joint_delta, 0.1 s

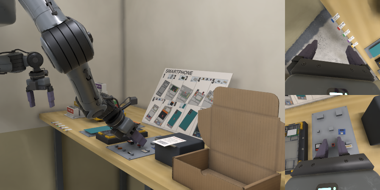R joints 10 51 -66 101 23 -41 -119, 449 -274 852, 72 -2 -69, -3 -100 0, 32. L joints -32 1 1 131 -12 -92 -131, 273 244 928, 12 3 -99, 59 -81 5, 94. Torso joints 572. Base. Camera -178 -1126 1180, 60 79 -15, 80 -60 0

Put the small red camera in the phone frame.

R500500500500500500500477 L500501499500500500502500 B500500500
